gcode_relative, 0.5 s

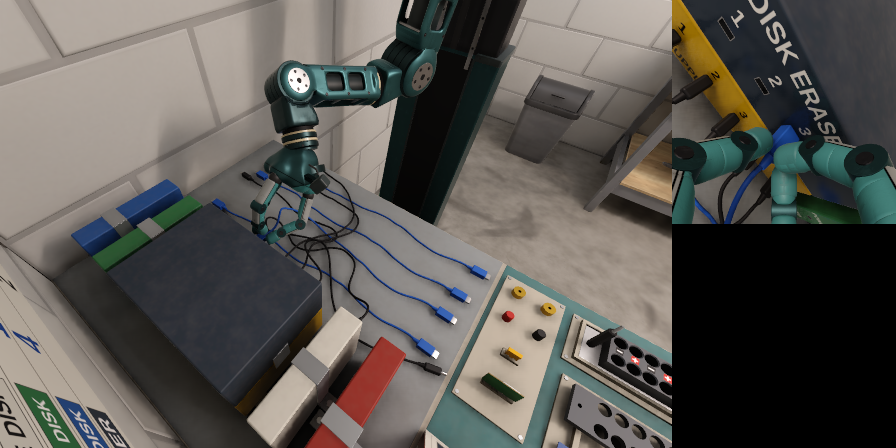R 534 -55 116, 76 -2 -65, 30 -87 39, 9, tips 0 -18 152, 2 1 143, -17 10 152. Base. Camera 740 236 542, -53 -36 -77, -59 81 3

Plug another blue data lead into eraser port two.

G91 G1 X-22.1 Y0.3 Z16.0 A0.0 B0.0 C0.0 S27.3
M100 (thumb) 0.0 -2.7 0.2
M100 (index) 12.6 7.0 6.7
M100 (middle) -0.4 0.0 0.8
